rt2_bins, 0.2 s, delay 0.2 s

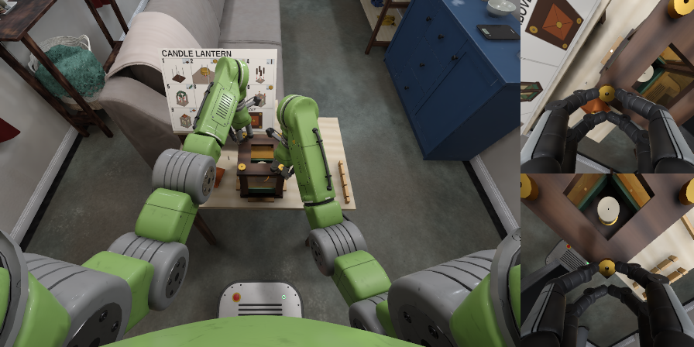R 484 -86 1012, 0 0 -100, 73 -68 -1, 19, tips 19 -17 147, 18 18 146, -18 7 142, -18 -6 142. L 619 71 1013, 0 -1 -100, -82 -58 1, 19, tips 19 17 147, 18 -18 146, -18 -6 143, -18 6 143. Base. Camera 102 0 1653, 50 0 -87, 0 -100 0

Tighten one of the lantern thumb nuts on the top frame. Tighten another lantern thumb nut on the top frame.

0 130 127 129 128 127 162 214 128 122 130 128 135 130 128 130 128 128 126 128 126 126 130 128 129 160 214 128 134 130 128 119 130 128 125 129 128 131 129 128 128 128
